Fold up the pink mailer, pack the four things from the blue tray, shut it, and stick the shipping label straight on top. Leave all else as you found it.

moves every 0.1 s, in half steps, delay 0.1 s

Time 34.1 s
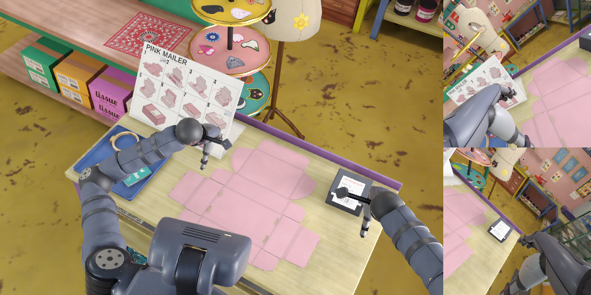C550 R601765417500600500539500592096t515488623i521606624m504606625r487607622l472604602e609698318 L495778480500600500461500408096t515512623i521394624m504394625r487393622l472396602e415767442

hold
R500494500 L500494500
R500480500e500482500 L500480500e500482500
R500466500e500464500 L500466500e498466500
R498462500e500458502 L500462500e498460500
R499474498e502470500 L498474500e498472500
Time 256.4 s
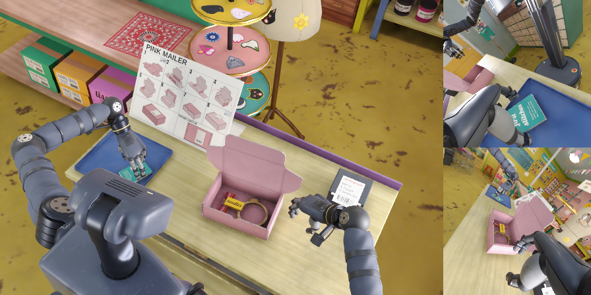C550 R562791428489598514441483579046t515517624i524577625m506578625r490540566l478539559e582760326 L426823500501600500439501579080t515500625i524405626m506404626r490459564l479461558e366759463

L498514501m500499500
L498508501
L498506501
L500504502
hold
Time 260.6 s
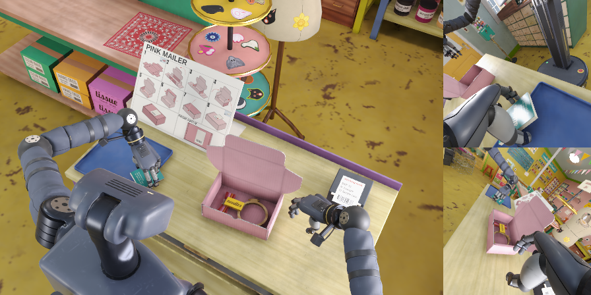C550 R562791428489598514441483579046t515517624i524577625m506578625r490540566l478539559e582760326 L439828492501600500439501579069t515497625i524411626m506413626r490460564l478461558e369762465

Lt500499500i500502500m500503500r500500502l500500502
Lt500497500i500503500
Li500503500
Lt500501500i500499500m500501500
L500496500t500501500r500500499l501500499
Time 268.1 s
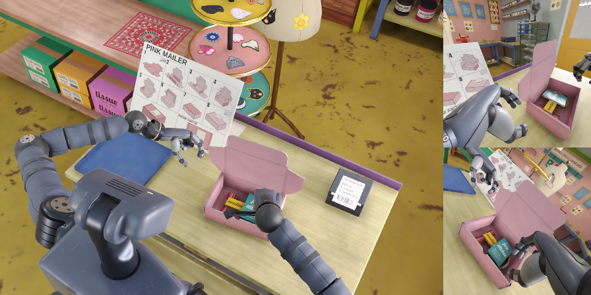C550 R530798440501599514511486598027t515526625i523568626m506568626r490540566l479539560e578770347 L480798491544578456421510439040t515481624i524426625m506425625r490460566l479461560e367760464

R452518517500536498500 L527514540478470490500
R457536514503530497500 L532512537477470492500
R466558512509522496500e464540530 L537514534477472492500
R480584505516512494500e475546492 L540512531478472490500
R494596499518504492500e485548468 L535512525479472493500
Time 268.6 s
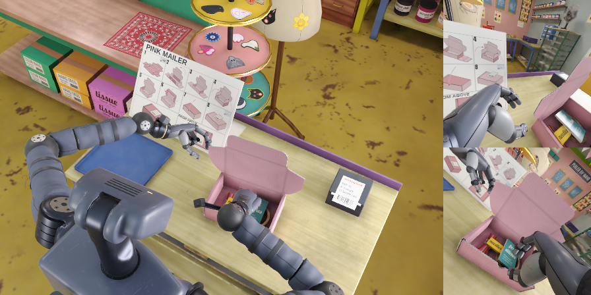C550 R518809445508598518540480590028t515526625i523568626m506568626r490540566l479539560e567783363 L490801503564562455443499418040t515481624i524426625m506425625r490460566l479461560e376763467

R501574496512500495500 L521508514489482495500
R502544500
R499532504
R499528504
R500528500
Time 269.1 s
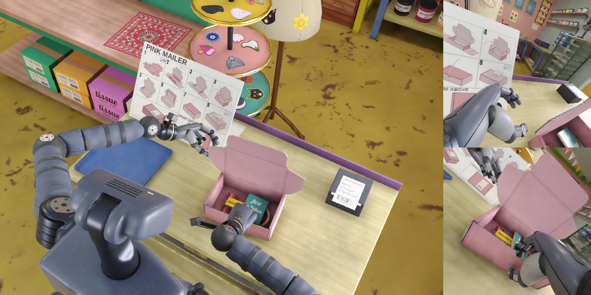C550 R518823445512596525540472587028t515526625i523568626m506568626r490541564l479539560e565788359 L494803505571557458452494412040t515481624i524426625m506425625r490460566l479461560e378764468

hold
Rr500498504
Rr500498505
Rr500498506
hold
Rr500499507 L503502505
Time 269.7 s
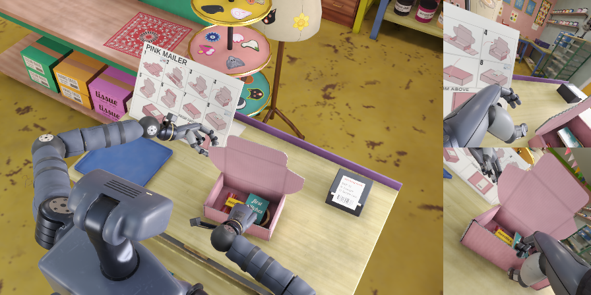C550 R518823446513596525539472588028t515526625i523568626m506568626r490541563l479539560e565788359 L494803505571557458452495412040t515481624i524426625m506425625r490460566l479461560e377764468

Rr500499506 L505502505
Rr500499506
Rr500499507
L501502504
hold
R498526500r500499508 L514502495
L535502482
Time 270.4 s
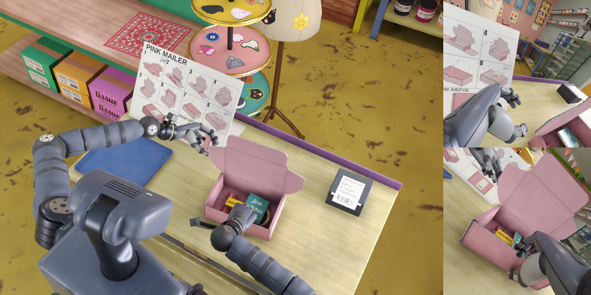C550 R518823445513596525539471588028t515526625i523568626m506568626r490540564l479539560e565788359 L494802506571557458452495412040t515481624i524426625m506425625r490460566l479461560e378764468

Rr500499508 L536502470500498500500
Rr500499508 L511504464500494500500
L492506457502492500500
Rr500500508 L492510449502494499500
Rr500500508 L500512449502494499500
